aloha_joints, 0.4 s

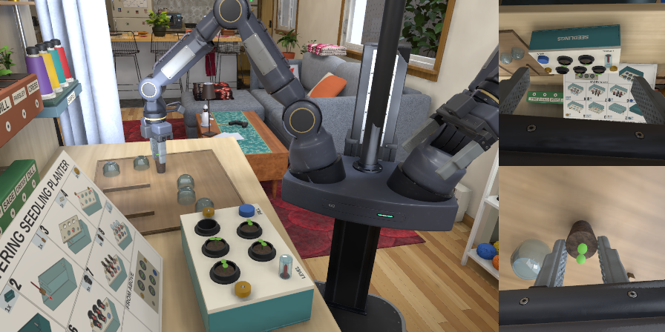R joints 76 17 0 95 -7 49 -44, 154 -627 920, -1 0 -100, 47 88 -1, 33. L joints -2 -2 8 118 23 47 -72, 386 86 1123, 28 -62 -74, 91 40 0, 110. Torso joints 528. Base. Camera 1045 -21 1364, -86 -29 -41, -33 94 2
[-0.042, -0.042, 0.138, 2.054, 0.396, 0.818, -1.256, 1.00, 1.326, 0.295, 0.003, 1.659, -0.125, 0.850, -0.769, 0.30, 0.528, 0.000, 0.000, 0.000]

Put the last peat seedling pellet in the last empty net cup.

[-0.041, -0.042, 0.136, 2.054, 0.398, 0.819, -1.259, 1.00, 1.311, 0.259, 0.003, 1.662, -0.129, 0.885, -0.755, 0.29, 0.528, 0.000, 0.000, 0.000]
